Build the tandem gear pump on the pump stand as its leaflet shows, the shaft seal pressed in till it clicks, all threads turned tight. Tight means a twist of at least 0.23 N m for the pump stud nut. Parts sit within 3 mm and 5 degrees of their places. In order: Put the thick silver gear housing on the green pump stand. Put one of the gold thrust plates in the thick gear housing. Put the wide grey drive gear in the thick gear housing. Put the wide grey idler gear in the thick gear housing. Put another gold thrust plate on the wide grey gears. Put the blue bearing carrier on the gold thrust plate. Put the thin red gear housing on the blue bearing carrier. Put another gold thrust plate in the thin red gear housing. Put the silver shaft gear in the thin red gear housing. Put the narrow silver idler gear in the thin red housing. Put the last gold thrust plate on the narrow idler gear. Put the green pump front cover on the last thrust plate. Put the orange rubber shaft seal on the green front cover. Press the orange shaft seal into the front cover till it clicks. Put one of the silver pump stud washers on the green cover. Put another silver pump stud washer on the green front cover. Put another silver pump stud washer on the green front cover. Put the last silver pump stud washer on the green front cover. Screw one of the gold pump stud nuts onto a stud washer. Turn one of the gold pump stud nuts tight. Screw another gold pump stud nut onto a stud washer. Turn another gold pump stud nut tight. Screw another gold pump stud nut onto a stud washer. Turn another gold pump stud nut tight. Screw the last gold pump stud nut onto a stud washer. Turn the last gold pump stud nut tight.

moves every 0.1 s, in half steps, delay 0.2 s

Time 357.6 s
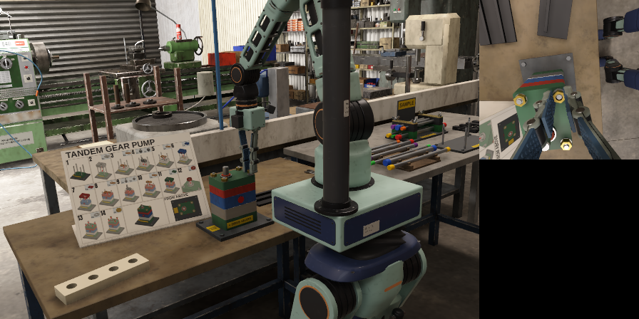C516 R501603595500600500558500419016e542471547

R500500500502620500500
R500500500502618500500
R500500502500620500500
R500500502500618500500
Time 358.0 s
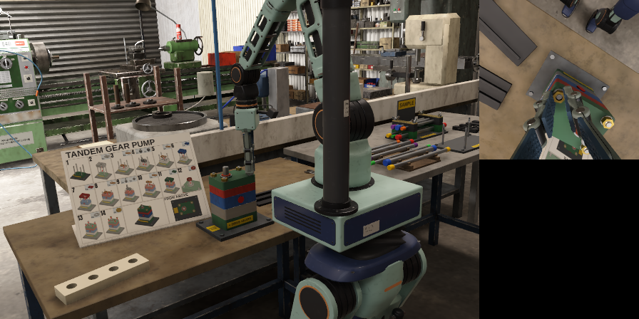C516 R501603594500600500473500404016e540471545

R500500502500616500500
R500500502502620500500
R500500502502620500500
R500500502502618500500
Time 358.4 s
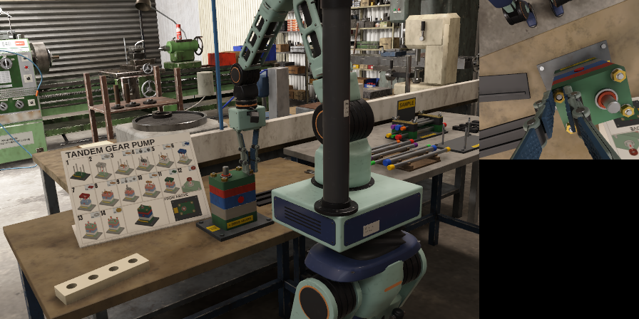C516 R501603594500600500408500460016e537471544

R500500502500618500500
R500500502500620500500
R500500502502620500500
R500500500502620500500
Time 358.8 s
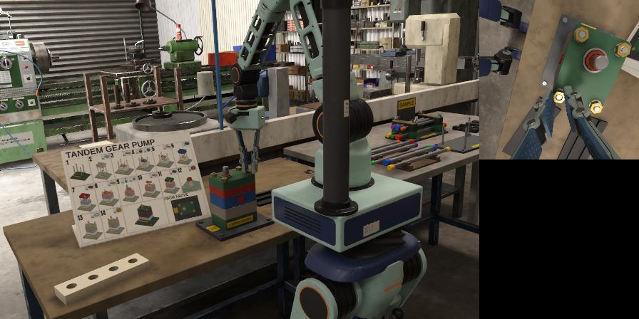C516 R501603594500600500412500547016e535471542

R500500502502616500500
R500500502500618500500
R500500500500618500500
R500500500502610498500
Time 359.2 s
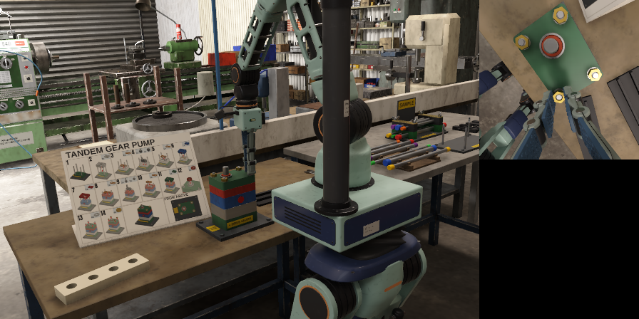C516 R501603595500600500482500598016e532471540

R500500500502570498500
R500498500500524500500
hold
hold
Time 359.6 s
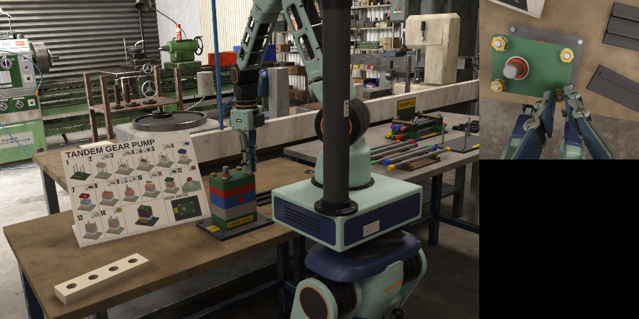C516 R501603595500600500553499585016e529472538

hold
hold
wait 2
R500498500500490500510
R500498500500474500500
